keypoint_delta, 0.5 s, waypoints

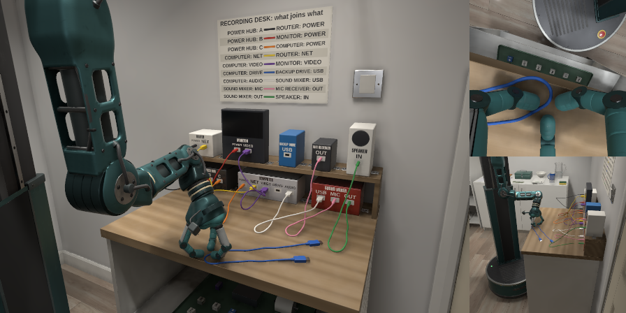R -75 431 667, 0 100 -1, -75 1 66, 22, tips 0 -20 137, 16 9 136, -17 10 136. Base. Camera 430, -1 26 97, 100 2 0

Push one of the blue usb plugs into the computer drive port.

R500483500504500498497500504t500499500i501501500m499501500 B500500500
